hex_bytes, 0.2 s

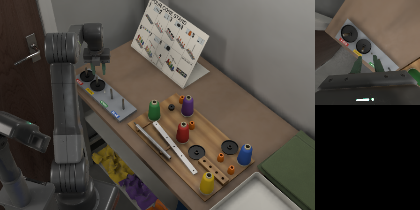R -244 1342 1340, 0 100 1, 100 0 1, 33. Base. Camera 1469, 1 76 65, 100 -1 0

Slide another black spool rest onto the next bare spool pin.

6899C37487FE7EB8DCB34800800800
